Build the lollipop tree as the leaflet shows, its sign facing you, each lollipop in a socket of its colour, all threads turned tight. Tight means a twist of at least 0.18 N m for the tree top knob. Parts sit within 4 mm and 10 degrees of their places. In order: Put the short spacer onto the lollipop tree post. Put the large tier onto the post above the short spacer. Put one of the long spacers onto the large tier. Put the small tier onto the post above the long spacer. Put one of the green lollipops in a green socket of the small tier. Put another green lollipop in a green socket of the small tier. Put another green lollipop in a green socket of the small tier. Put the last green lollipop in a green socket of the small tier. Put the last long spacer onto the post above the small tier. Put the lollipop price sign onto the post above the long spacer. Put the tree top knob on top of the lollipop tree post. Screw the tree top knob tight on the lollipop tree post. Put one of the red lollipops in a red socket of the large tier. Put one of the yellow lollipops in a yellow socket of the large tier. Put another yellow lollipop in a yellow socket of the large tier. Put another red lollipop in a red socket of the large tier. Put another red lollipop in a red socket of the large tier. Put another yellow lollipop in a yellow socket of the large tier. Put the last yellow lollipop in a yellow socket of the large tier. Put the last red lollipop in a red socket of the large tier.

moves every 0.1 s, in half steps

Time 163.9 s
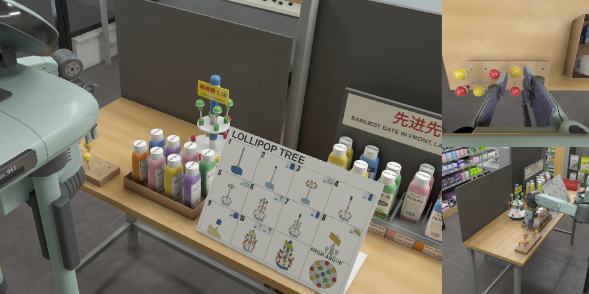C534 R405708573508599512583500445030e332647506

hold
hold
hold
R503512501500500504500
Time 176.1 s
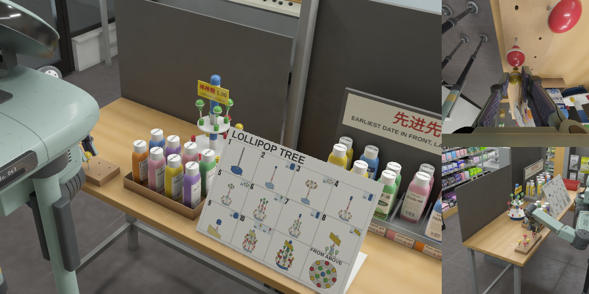C534 R407714558541588475555498583023e326684506

R501452502
R506458504
R524470516498500501500
R544482530
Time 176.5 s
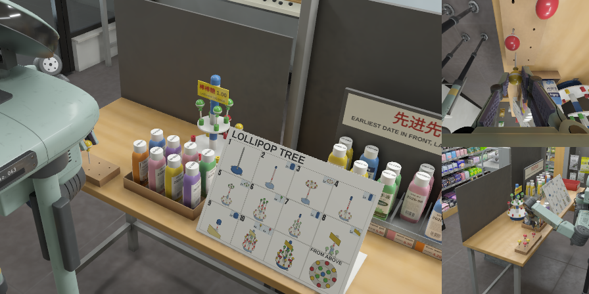C534 R410705559540588475555499583023e328678510

R566484545498502501500
R583482555
R589482559e559482588
R591482560
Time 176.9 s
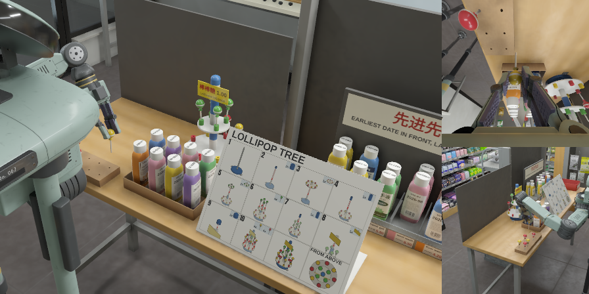C534 R426701571539588473556500583023e338673528

R591482560499498498500
R590484557
R593484555499498498500
R595484554499498496500
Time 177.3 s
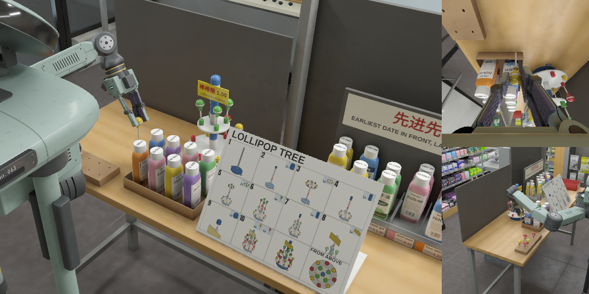C534 R446698583540587472556501583023e355668544

R599488553
R600492550499500498500
R600496546499500498500
R601502541499498498500
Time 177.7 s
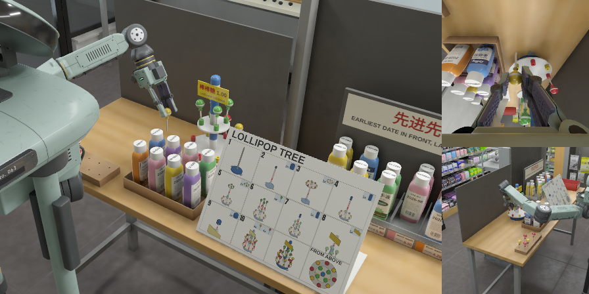C534 R468695594541586470556502583023e376665556

R604506540499498498500
R602508539
R594508535501498497500
R584510531
